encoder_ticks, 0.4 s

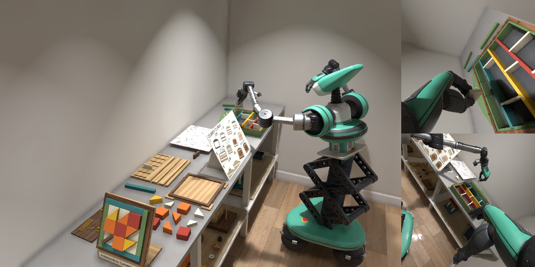R joints 85 55 -18 126 106 -107 17, 365 -178 307, -1 0 -100, 61 79 -1, 96, tips 15 -12 123, 21 106 124, 4 106 125, -13 107 122, -28 104 102. L joints 97 42 -58 73 72 -69 -35, 720 246 205, 38 28 -88, -61 80 -1, 3, tips 16 -38 125, 24 -55 126, 6 -55 126, -10 -43 56, -22 -41 51. Torso joints 160. Base. Camera -1018 1884 1089, 73 -53 -43, -59 -80 0
3017,2672,1846,3476,3250,833,2247,96,15,-12,123,21,106,124,4,106,125,-13,107,122,-28,104,102,3151,2523,1383,2882,2865,1267,1651,3,16,-38,125,24,-55,126,6,-55,126,-10,-43,56,-22,-41,51,160,0,0,2048

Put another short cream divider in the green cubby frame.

3017,2672,1846,3476,3251,833,2247,96,15,-12,123,21,106,124,4,106,125,-13,107,122,-28,104,102,3081,2456,1363,2758,2821,1432,1479,0,17,-48,121,23,-49,123,6,-51,124,-10,-43,56,-21,-41,52,160,0,0,2048
